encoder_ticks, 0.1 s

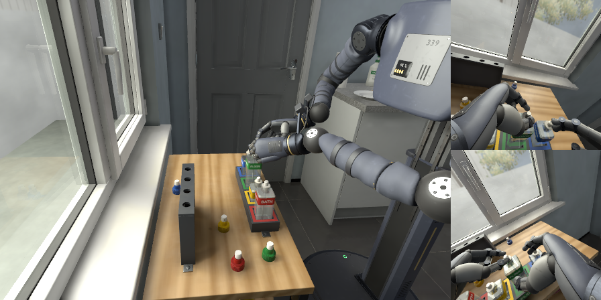R joints -20 52 -35 133 -38 -59 149, 401 -225 177, 66 49 -57, 60 -80 1, 56, tips 15 12 124, 24 83 126, 6 82 126, -10 40 66, -21 39 60. L joints 40 13 -81 96 -6 -41 122, 461 -189 177, 2 -82 -57, -100 -2 -1, 6, tips 15 -31 124, 16 -59 125, 7 -45 63, -10 -42 56, -22 -42 51. Torso joints 777. Camera 776 546 556, -25 -86 -44, -97 26 3
1820,2645,1653,3557,1615,1375,3746,56,15,12,124,24,83,126,6,82,126,-10,40,66,-21,39,60,2499,2196,1122,3140,1978,1578,3435,6,15,-31,124,16,-59,125,7,-45,63,-10,-42,56,-22,-42,51,777

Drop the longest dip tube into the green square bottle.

1822,2644,1653,3559,1617,1373,3743,58,15,10,124,24,83,126,6,83,125,-10,40,66,-21,39,60,2513,2222,1128,3185,2008,1554,3424,15,15,-25,124,15,-68,125,7,-44,67,-10,-41,60,-21,-40,54,777
